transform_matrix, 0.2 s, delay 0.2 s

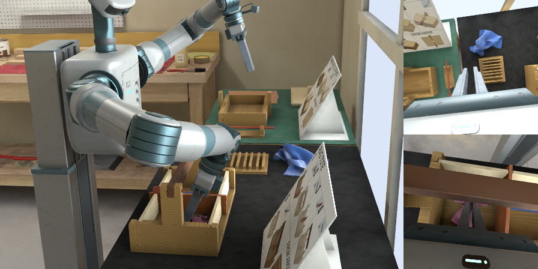R 329 -279 862, -42 0 -91, 2 100 -2, 8. L 462 402 1144, 31 -1 -95, 2 -100 1, 18. Base. Camera 597 -1639 1559, -15 94 -31, 99 15 -3
right matrix: -0.906 0.023 -0.423 0.329 0.027 1.000 -0.005 -0.279 0.423 -0.016 -0.906 0.862; gripper: 0.008
left matrix: 0.952 0.021 0.306 0.462 0.024 -1.000 -0.006 0.402 0.306 0.013 -0.952 1.144; gripper: 0.018
base: 0.000 0.000 0.000

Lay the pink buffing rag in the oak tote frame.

right matrix: -0.906 0.023 -0.424 0.331 0.028 1.000 -0.005 -0.280 0.423 -0.016 -0.906 0.857; gripper: 0.045
left matrix: 0.952 0.021 0.306 0.463 0.025 -1.000 -0.006 0.402 0.306 0.014 -0.952 1.143
